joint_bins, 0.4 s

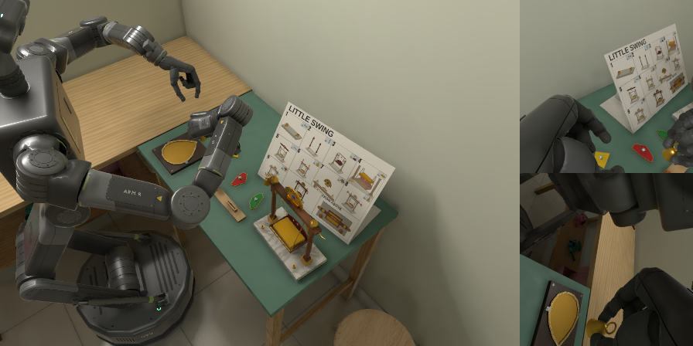R joints 66 26 -61 83 -66 95 57, 416 -21 238, 10 55 -83, -98 19 1, 5, tips 15 31 124, 16 57 125, 6 45 62, -10 42 56, -22 42 51. L joints 65 56 -58 130 60 -65 81, 418 95 314, -1 -57 -82, -100 3 -1, 16, tips 15 -25 125, 15 -69 125, 6 -43 74, -10 -40 66, -22 -39 59. Torso joints 354. Base. Camera 257 -896 1110, 24 59 -77, 92 -38 0

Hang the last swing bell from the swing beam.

114 167 161 154 150 101 131 0 128 128 128 128 128 128 128 128 128 128 128 128 128 128 128 128 128 128 128 128 128 128 43 128 128 128 128 128 128 128 128 128 128 128 128 128 128 128 128 128 128 128
